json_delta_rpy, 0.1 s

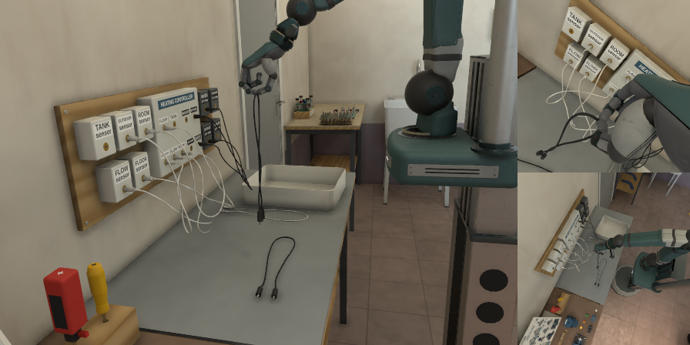R 480 110 453, -1 14 -99, 100 1 -1, 0, tips 18 39 107, 19 52 108, 7 45 65. Base. Camera 173 1136 566, 28 -92 -28, -96 -28 -5

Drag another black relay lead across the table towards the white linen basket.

{"arm": {"position": {"x": 6.1, "y": 12.4, "z": -5.3}, "rotation": {"roll": -1.8, "pitch": -0.5, "yaw": 4.0}, "grip": 0.01}}
